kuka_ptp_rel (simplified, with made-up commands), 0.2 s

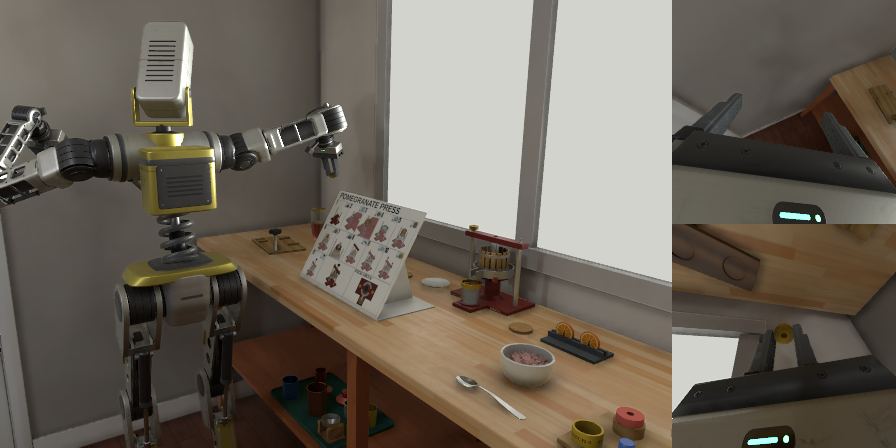R joints 44 116 -52 89 -88 70 -132, 278 -686 293, 16 -34 -93, 90 43 0, 25. L joints 55 48 -21 112 -108 87 7, 517 214 379, 63 -44 -65, -58 -82 0, 110. Torso joints 457. Base. Camera -1457 392 551, 83 -52 -22, -53 -85 0

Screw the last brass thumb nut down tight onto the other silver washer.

R: PTP_REL {A1 -0.11, A2 -0.15, A3 0.15, A4 -0.09, A5 -0.09, A6 0.09, A7 0.05}
R: GRIP(14.7)
L: PTP_REL {A1 0.02, A2 -0.07, A3 -0.08, A4 -0.18, A5 -0.05, A6 -0.04, A7 -0.10}
SET_base({forward -32.5, left 0.0, turn_left -0.11})
